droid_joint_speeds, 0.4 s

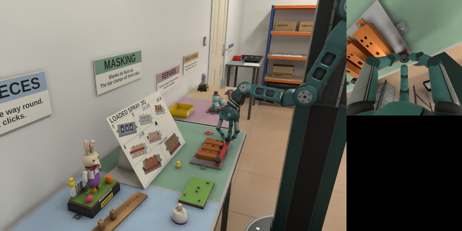R joints 106 10 82 31 -67 130, 26 -396 57, 5 4 -100, -48 88 1, 25, tips 0 -21 152, 19 11 153, -18 10 152. Torso joints 811. Base. Camera 1179 -212 601, -86 -36 -36, -39 92 0

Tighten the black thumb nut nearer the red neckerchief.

[0.09, 0.48, -0.75, 0.33, -1.15, -1.95, 0.79, 0.000, -0.004, -0.002, 0.000, 0.000, 0.000, -0.003, 0.003, 0.000, 0.000, 0.000, 0.000, 0.000]
